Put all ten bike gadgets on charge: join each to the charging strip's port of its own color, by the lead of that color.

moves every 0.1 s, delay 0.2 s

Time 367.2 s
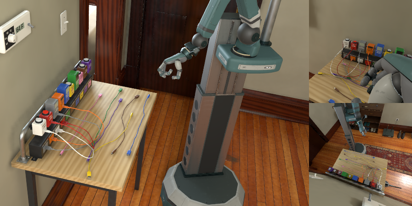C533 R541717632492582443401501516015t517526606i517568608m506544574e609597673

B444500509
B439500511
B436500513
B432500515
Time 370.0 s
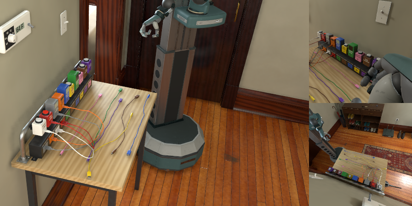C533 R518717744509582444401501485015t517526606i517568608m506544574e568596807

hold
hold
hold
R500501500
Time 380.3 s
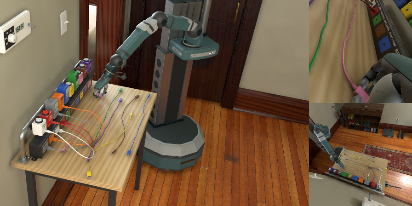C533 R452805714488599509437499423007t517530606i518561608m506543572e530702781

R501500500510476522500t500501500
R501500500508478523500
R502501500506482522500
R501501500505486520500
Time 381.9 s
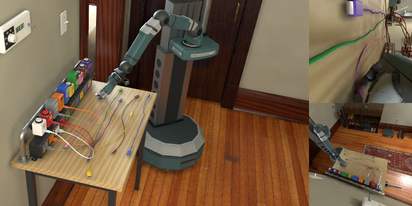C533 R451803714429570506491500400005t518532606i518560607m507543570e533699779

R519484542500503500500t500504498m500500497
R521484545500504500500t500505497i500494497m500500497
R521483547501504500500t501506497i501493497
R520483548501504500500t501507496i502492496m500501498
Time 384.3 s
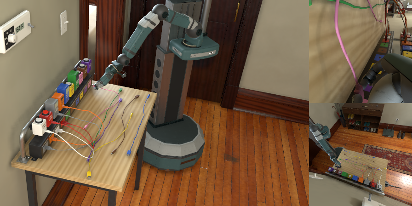C533 R443798730427567512485502401006t518532607i518560608m507545563e530693787

R492499503498502500500
R491499504499502500500
R492499503
R493498502500501500500
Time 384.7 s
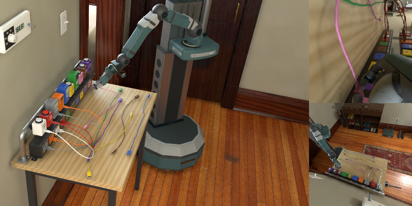C533 R442797730427567513484501401005t518532607i518560608m507545563e530693787

R494498502
R496497502
R497497502t500505497
Rt500506497i501493497
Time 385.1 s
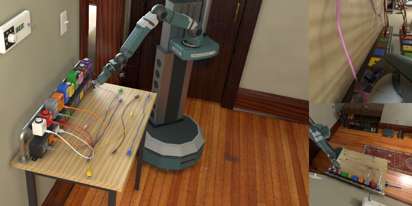C533 R439797731427567514482501402005t518532607i519560608m507545563e529694788

Rt500507496i501492496
R499499500t500508496i501491496
Rt500509495i502490495
Rt500510495i502489494
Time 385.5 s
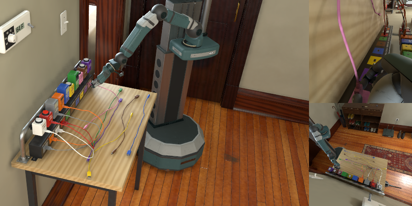C533 R438796732427567514482501402005t518532606i518560608m507545563e529694788

hold
R499500500t501517491i503483490m500500501
Rt502523486i505478485
R498500501t502523485i505478484
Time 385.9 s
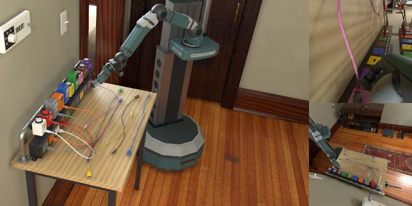C533 R438796732427567514482501402005t519532606i518560608m507545563e529694788

R496499502500501500500t502524485i505477484
R494499503m500500499
R493500504501501499500
R492500504502500499500
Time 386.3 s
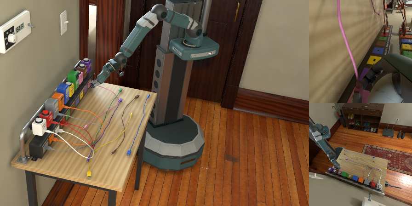C533 R438796732427567514482501402005t520533606i518560608m507545563e529694788

R493501503503499499500
R495500502503499499500
hold
hold
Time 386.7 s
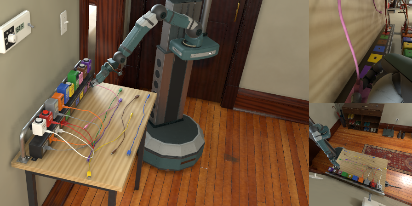C533 R436796732428567516482503402005t521533606i518560608m507545563e528694788

R498501502
hold
Rt500523485i506476483
hold
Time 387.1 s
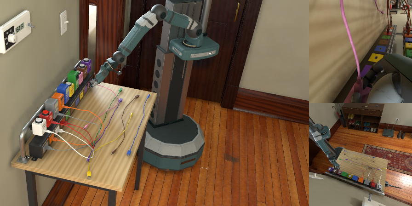C533 R436796732428567516483505402004t520533606i518560608m507545563e528694788

hold
hold
R498502502499501501500
R497502503498502501500
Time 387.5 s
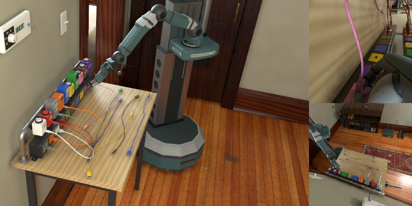C533 R436796732428567516482505402004t518534606i518560608m507545563e528694788

R495503504
R494504505499502500500
R494504505
hold
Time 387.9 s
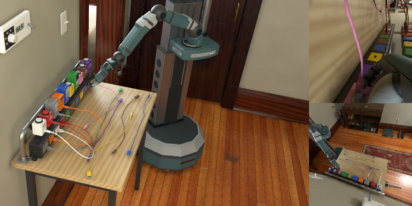C533 R435796733428567516481503402004t518534606i518560608m507545563e528695788

hold
Rt501517491i504482490
Rt500506497i501493497
Rt500499500i500500501
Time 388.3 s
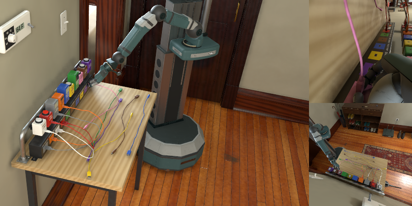C533 R435796733428567516481502402003t518535605i518560606m507545563e528695789

Rt500497500i500501500
Rt500497501i500500501
hold
hold
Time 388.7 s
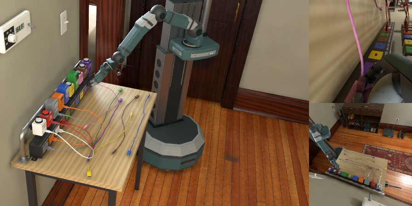C533 R434796733428567516481502402006t518533604i518562605m507545563e527695789

R498501502501501497500
R498501501501502494500i499499502
R498501500502503490500
R499500499503504487500
R500500499503503488500i500499502
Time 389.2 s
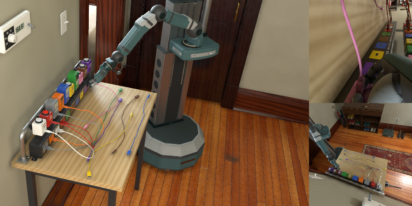C533 R435796733432571518479505402007t518532605i518562606m507545563e527695789

R502500499502502492500
R506500498i500499501
R510500497500500498500t500501499i500499500
R512500497500499499500
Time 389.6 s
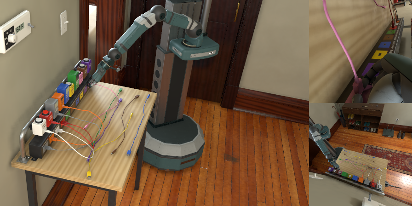C533 R436796733442578523477511403007t518532606i518562608m506545562e527696789

R512500497
R510500497500499500500i500499498
R508499497500499500500
hold
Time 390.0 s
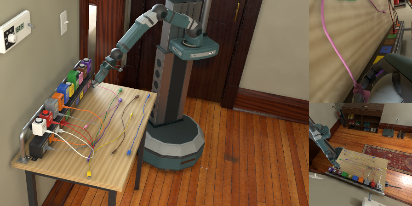C533 R440796732443579522479512403006t518532605i518562608m506545562e529694788

R501500501i500499499
hold
hold
hold
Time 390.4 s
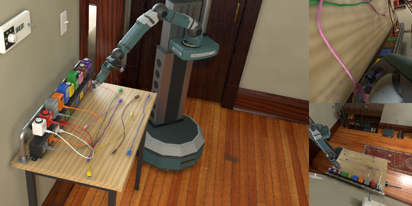C533 R442796731443579522479512403007t518532605i518562607m506545562e530692788

R501500499t499503500i500497499m500498511
R502500499t500509497i501491496m500498509
R503500499t501511496i502490495m500500502
R503500499m500500497
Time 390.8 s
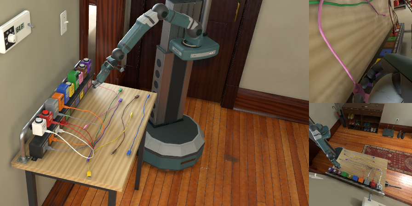C533 R442796731443579522479512403005t518533605i518562607m507543568e530692788

R502500500i502490496m500500497
Ri502491496m500500497
Rt500509496m500500497
Rt500508496m500500497
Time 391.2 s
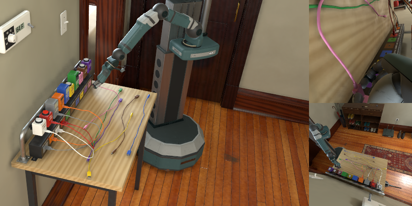C533 R443796731443579521480511403004t519534606i518561608m507543567e530692788

Ri501492496m500501498
hold
Rt500505497i500494497
Rt500502499i500498499
